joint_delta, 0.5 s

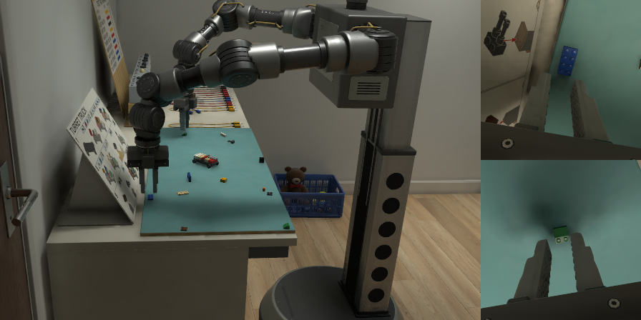R joints 95 31 -127 84 -56 8 -13, 568 -316 51, 0 0 -100, -39 -92 0, 22. L joints 88 8 -131 38 -60 30 -138, 679 257 50, 0 0 -100, -100 -4 0, 22. Torso joints 762. Base. Camera 610 1609 668, -13 -92 -36, -99 12 4

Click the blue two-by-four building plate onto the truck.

L487497498494511495502500 B500500500
